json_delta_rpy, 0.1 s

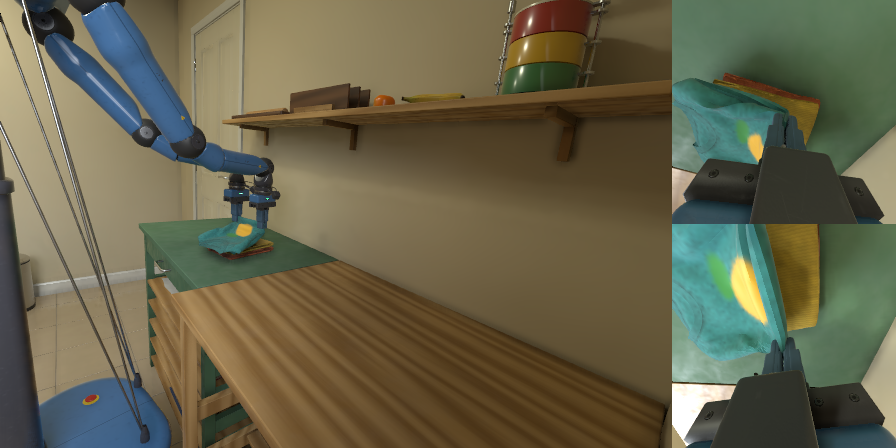R 601 -137 117, 0 1 -100, 100 8 0, 7. L 588 15 118, 1 0 -100, 100 9 1, 7. Base. Camera -155 -1105 397, 77 61 -21, 63 -77 8

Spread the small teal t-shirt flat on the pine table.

{"right": {"position": {"x": -3.1, "y": -0.3, "z": 7.3}, "rotation": {"roll": -0.1, "pitch": -0.2, "yaw": 0.0}, "grip": 0.06}, "left": {"position": {"x": -3.1, "y": -0.3, "z": 7.3}, "rotation": {"roll": 0.1, "pitch": -0.4, "yaw": 0.0}, "grip": 0.06}}
